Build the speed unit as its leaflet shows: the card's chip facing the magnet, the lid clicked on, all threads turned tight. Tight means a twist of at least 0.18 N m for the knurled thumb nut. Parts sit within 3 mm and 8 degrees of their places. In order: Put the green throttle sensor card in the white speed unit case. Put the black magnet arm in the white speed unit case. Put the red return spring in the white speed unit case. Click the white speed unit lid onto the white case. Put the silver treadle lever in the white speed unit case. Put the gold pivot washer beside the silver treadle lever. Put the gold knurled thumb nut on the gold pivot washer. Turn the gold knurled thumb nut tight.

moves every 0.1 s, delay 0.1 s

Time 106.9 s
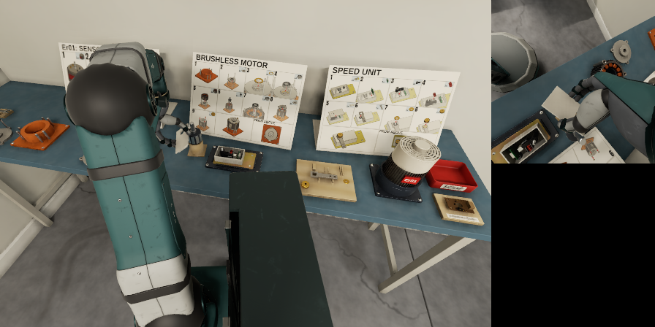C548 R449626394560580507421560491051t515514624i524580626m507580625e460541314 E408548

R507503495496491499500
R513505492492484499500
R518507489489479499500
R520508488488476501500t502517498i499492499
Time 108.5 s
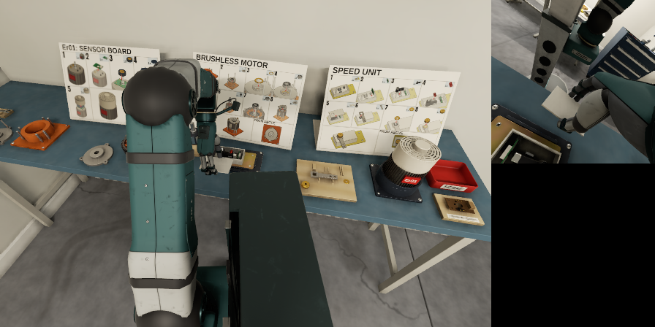C548 R479638376515599501477504403051t516514624i523580626m507580625e471548324 E408548

R502501499
R500500500
hold
hold
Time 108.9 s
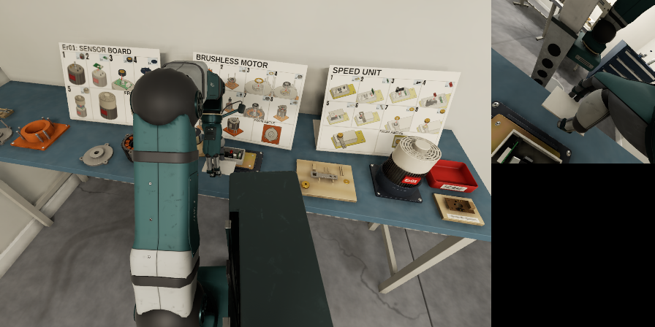C548 R480639375509600498482500402051t516514624i523580626m507580625e473548325 E408548

hold
R501507498
R503515497500501500500
R505521496
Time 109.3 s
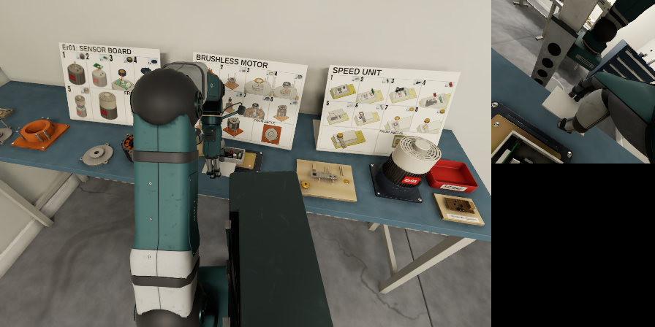C548 R481641375509600498482500402051t516514624i523580626m507580625e473548325 E408548

R505523495500502500500t500518497
R504521495
R502516498
R501512499
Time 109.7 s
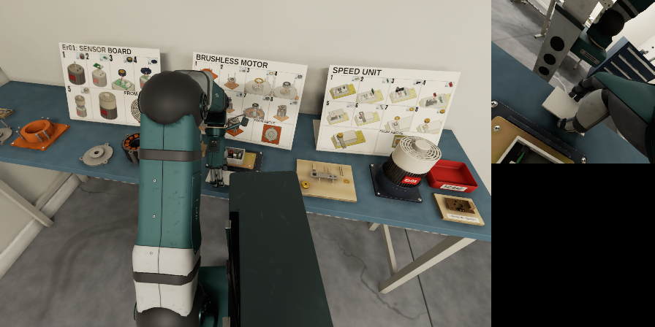C548 R483651373509600498480500402051t515514624i523580626m507580625e474551328 E408548

R500509499
R500506500
R500503500
hold
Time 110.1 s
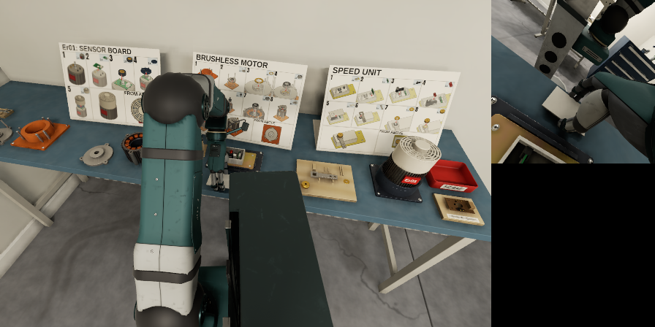C548 R483654373509600498480500402051t515514624i523580626m507580625e474552329 E408548

hold
Rt500513498i500494499m500494498
Rt500504500i500498500m500498500
Rt500499500i500501500m500501500
R500500500t500497500i500503500m500503500
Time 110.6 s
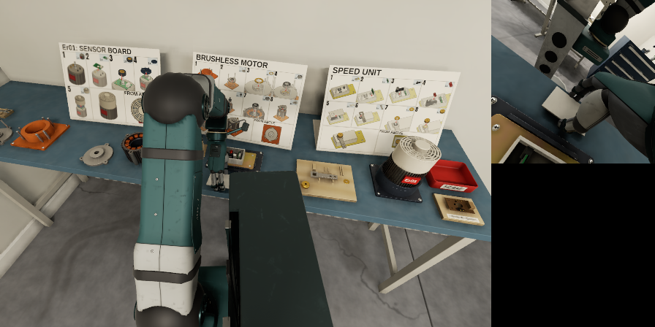C548 R483654373509600498480500402051t515513624i524580625m507580625e474552329 E408548

Rt500496500i500505500m500505500
hold
Ri500502500
Rm500502500
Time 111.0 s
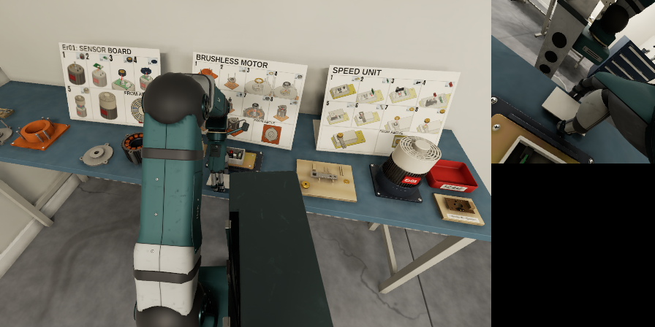C548 R483654373509600498480500402060t515509624i524584626m507584625e474552329 E408548

Rm500502500
R500498500
R500494500
R500486498m500500501
R499478496m500499500
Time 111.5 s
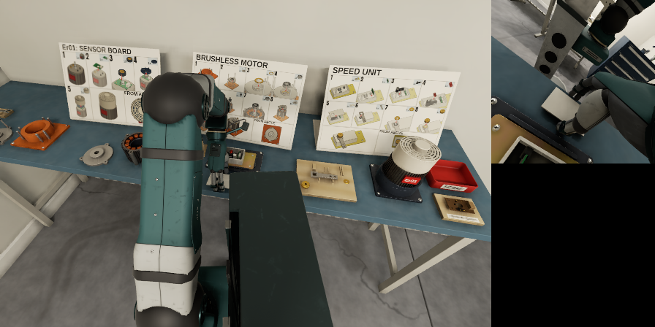C548 R483653373509600498480500402062t515508624i524585626m507586625e474552329 E408548

R499471494
R499469493
R499479495
R500490498
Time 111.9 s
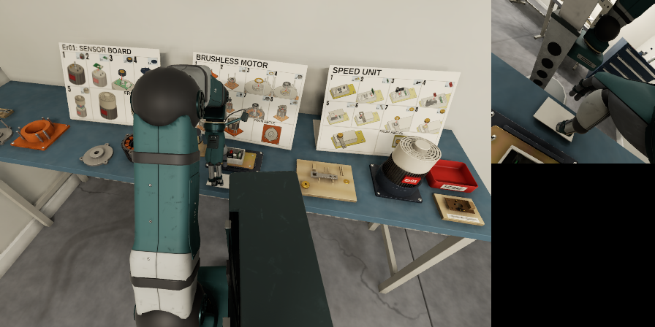C548 R482642371509600498480500402061t515508624i524585626m507585625e474547323 E408548

R500498500
hold
hold
hold
R499500500501503497500t500499500i500501500m500501500
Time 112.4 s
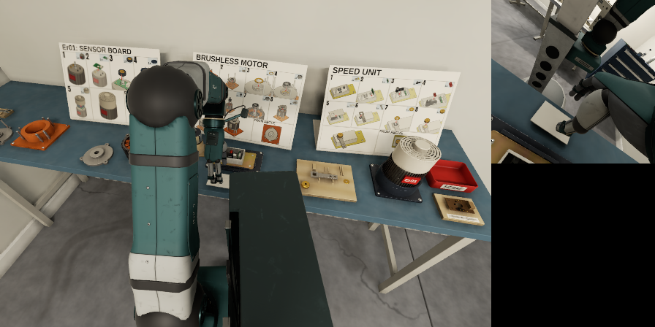C548 R482639370509600498480500402061t515508624i524585626m507585625e474546321 E408548

R497500499504507494500
R495500499507512489500
R494500499510518486500
R494501499512521485500
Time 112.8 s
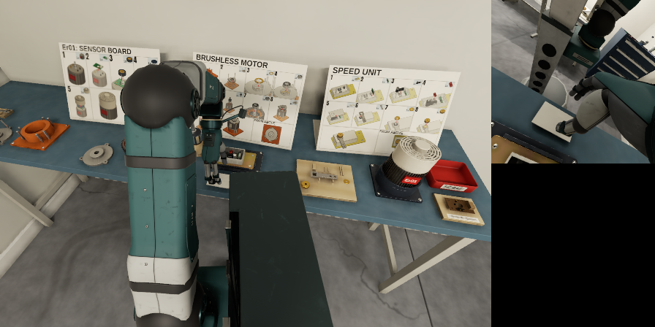C548 R481639370518598502471507405063t515508624i524585626m507586625e473544319 E408548

R494501499512523486500
R494501500513524487500
R495501500513525489500
R496501500513525490500
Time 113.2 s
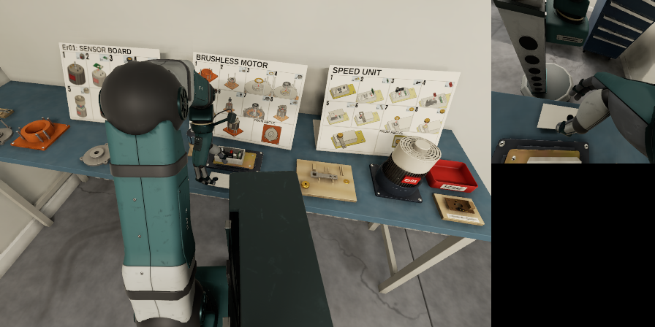C548 R479640370541591509445532423063t515508624i524586626m507586625e470540312 E408548

R496501500513526492500
R496501501513527493500
R496501501513528494500
R496501501513528496500
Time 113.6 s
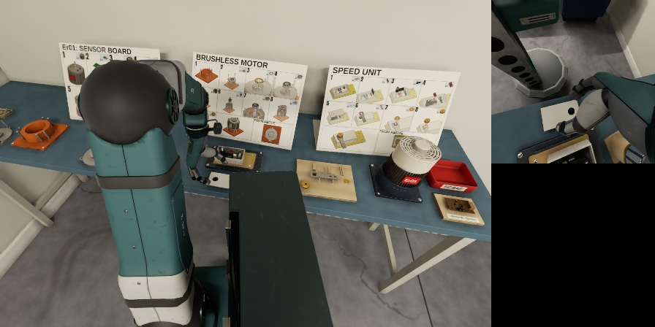C548 R477640370556583507427553457063t515508624i524586626m507586625e469537306 E408548

R496500501513529497500
R496500501513529499500
R496500501513529500500
R496500501513530502500
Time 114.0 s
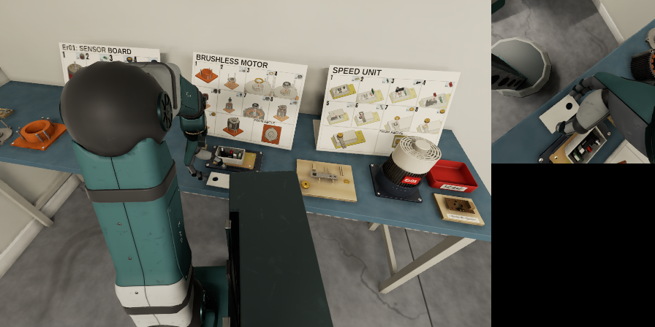C548 R475640370560580497420560502063t515508624i524586626m507586625e469534300 E408548

R496500501513530503500
R496500501513530504500
R496500501513530506500
R497500501513530507500
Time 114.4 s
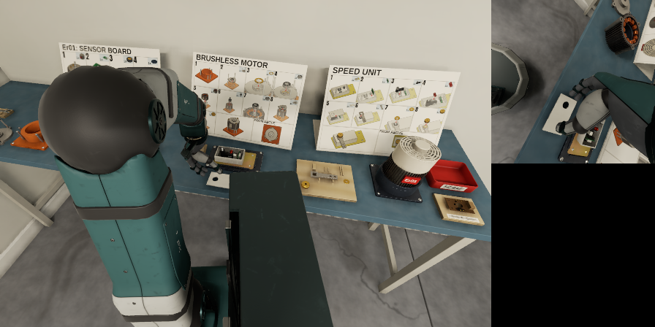C548 R474640370553584486429552548063t515508624i524586626m507586625e470532293 E408548

R497499500513529508500
R497499500513529510500
R497500499513529511500
R497500499513528512500
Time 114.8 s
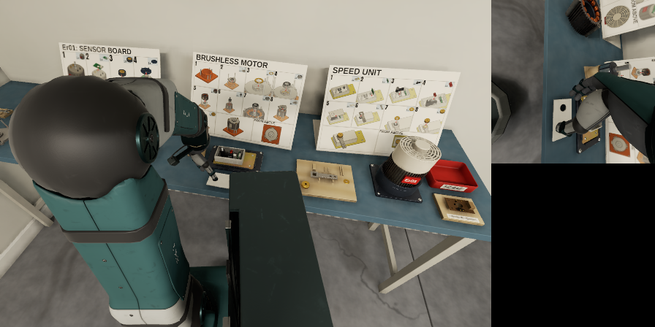C548 R472641371535592484454532583063t515508624i524586626m507586625e470531285 E408548

R498500499513528513500
R498500499512526514500
R498500499511523514500
R499500499509517511500
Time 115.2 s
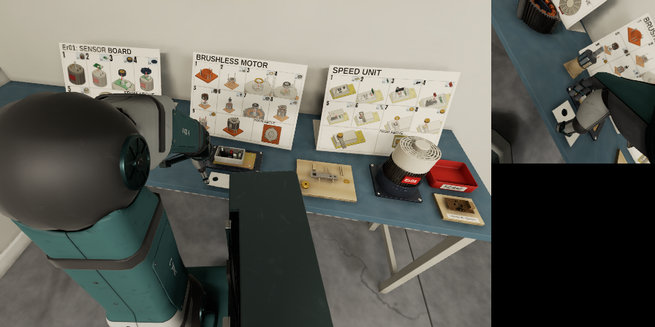C548 R470641371510599492488509599063t515508624i524586626m507586625e470530278 E408548

R500500499506510507500
R500500499503504503500
hold
R500500500500500500500
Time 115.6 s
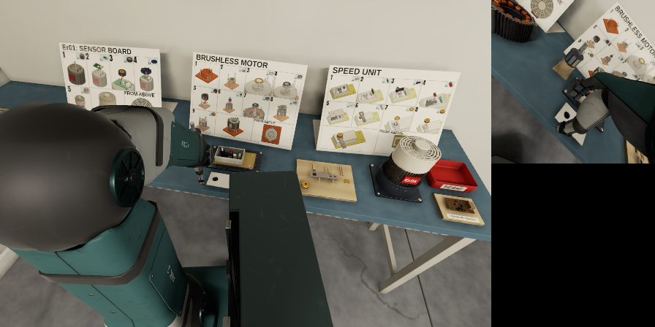C548 R469641371498600501505499600063t515508624i524586626m507586625e470530275 E408548

hold
B500500498
R499500500 B500500488
B500500471
R500500500 B500500457
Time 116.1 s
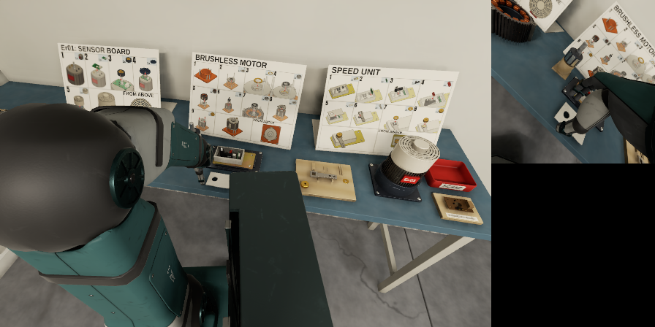C548 R469641371498600501505499600063t515508624i524586626m507586625e470530275 E408548

R501500500 B500500453
B500500461
B500500478
hold
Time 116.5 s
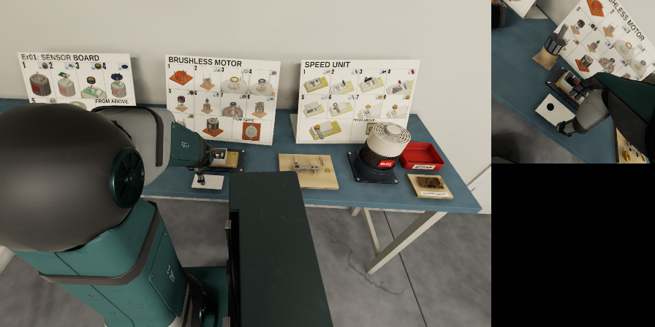C548 R469641370498600501505499600063t515508624i524586626m507586625e470530275 E408548

R499500500
hold
hold
hold
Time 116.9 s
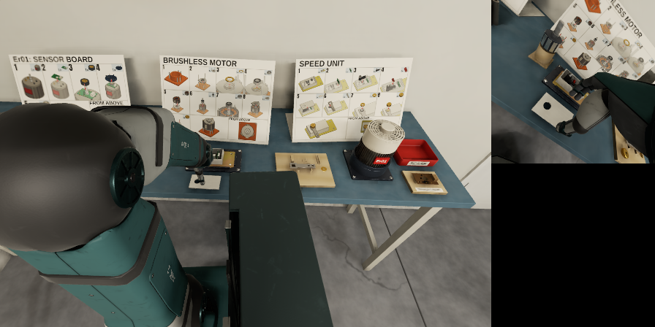C548 R469641371498600501505499600063t515508624i524586626m507586625e470530275 E408548

R499509501
R498519501500500501500
R497525502
R497526502500500501500
